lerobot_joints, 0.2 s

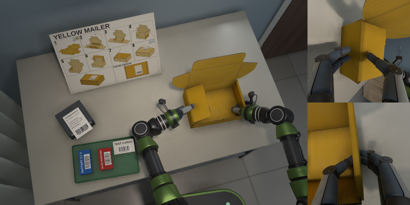R joints -1 -4 92 45 -65 66, 548 -142 831, 53 1 -85, 2 -100 0, 5, tips 0 -13 145, 12 9 145, -12 10 146. L joints 12 3 73 96 -83 60, 552 101 883, 43 -70 -57, 1 -63 78, 38, tips 0 27 145, 12 -28 147, -12 -28 146. Torso joints 705. Base. Camera 158 316 2144, 33 -6 -94, -14 -99 1
{"right_j1.pos": -0.9, "right_j2.pos": -4.4, "right_j3.pos": 92.3, "right_j4.pos": 45.4, "right_j5.pos": -64.7, "right_j6.pos": 66.0, "right_grip.pos": 4, "right_thumb_x.pos": 0.0, "right_thumb_y.pos": -13.1, "right_thumb_z.pos": 144.7, "right_index_x.pos": 11.5, "right_index_y.pos": 8.8, "right_index_z.pos": 145.4, "right_middle_x.pos": -11.5, "right_middle_y.pos": 9.8, "right_middle_z.pos": 145.9, "left_j1.pos": 12.1, "left_j2.pos": 3.3, "left_j3.pos": 72.7, "left_j4.pos": 95.5, "left_j5.pos": -83.5, "left_j6.pos": 60.1, "left_grip.pos": 30, "left_thumb_x.pos": 0.0, "left_thumb_y.pos": 27.5, "left_thumb_z.pos": 144.6, "left_index_x.pos": 11.5, "left_index_y.pos": -27.7, "left_index_z.pos": 146.8, "left_middle_x.pos": -11.5, "left_middle_y.pos": -28.1, "left_middle_z.pos": 146.4, "t1.pos": 705.1, "forward.pos": 0.0, "left.pos": 0.0, "turn_left.pos": 0.0}

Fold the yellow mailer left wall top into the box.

{"right_j1.pos": -1.0, "right_j2.pos": -4.3, "right_j3.pos": 92.3, "right_j4.pos": 45.5, "right_j5.pos": -64.7, "right_j6.pos": 66.0, "right_grip.pos": 0, "right_thumb_x.pos": 0.0, "right_thumb_y.pos": -8.9, "right_thumb_z.pos": 143.4, "right_index_x.pos": 11.5, "right_index_y.pos": 1.3, "right_index_z.pos": 142.4, "right_middle_x.pos": -11.5, "right_middle_y.pos": 4.1, "right_middle_z.pos": 143.9, "left_j1.pos": 9.3, "left_j2.pos": 2.1, "left_j3.pos": 76.6, "left_j4.pos": 90.0, "left_j5.pos": -79.4, "left_j6.pos": 61.6, "left_grip.pos": 34, "left_thumb_x.pos": 0.0, "left_thumb_y.pos": 31.2, "left_thumb_z.pos": 145.4, "left_index_x.pos": 11.5, "left_index_y.pos": -27.7, "left_index_z.pos": 146.0, "left_middle_x.pos": -11.5, "left_middle_y.pos": -28.2, "left_middle_z.pos": 146.3, "t1.pos": 705.0, "forward.pos": 0.0, "left.pos": 0.0, "turn_left.pos": 0.0}
